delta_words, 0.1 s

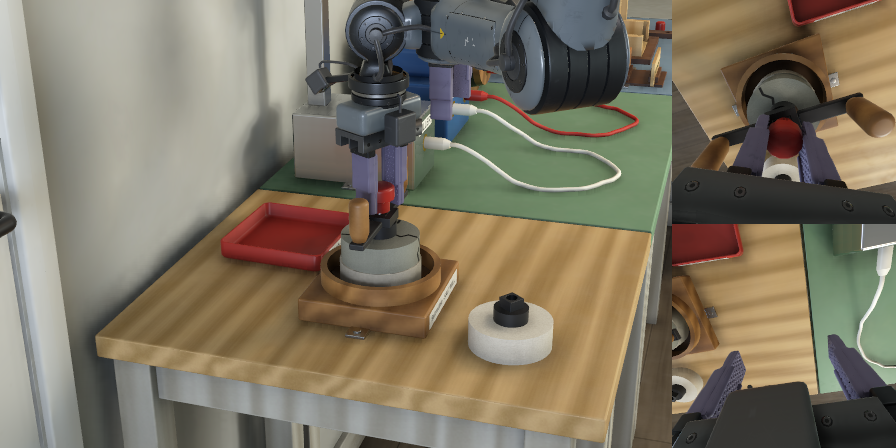R 145 459 1470, 0 100 0, 34 0 94, 94. L 40 508 1243, 0 100 0, 75 0 66, 33. Base. Camera 647, -1 40 92, 100 3 0

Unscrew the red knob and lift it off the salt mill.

R right 0 L up 1 away 1 open 13
